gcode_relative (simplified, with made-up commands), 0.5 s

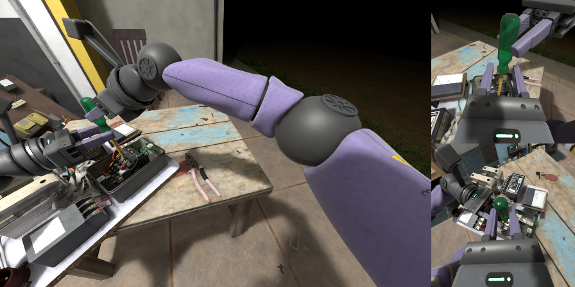R 495 207 786, 19 85 -49, 97 -23 -1, 20. L 494 219 738, 63 -78 0, -78 -63 0, 33. Camera 223 -5 934, 73 -6 -68, -8 -100 0

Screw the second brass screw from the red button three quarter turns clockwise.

T1 G91 G1 X0.0 Y0.0 Z0.0 A0.0 B0.0 C0.0 S0.3
T2 G91 G1 X-0.7 Y-0.5 Z0.1 A0.1 B-0.2 C15.7 S32.7
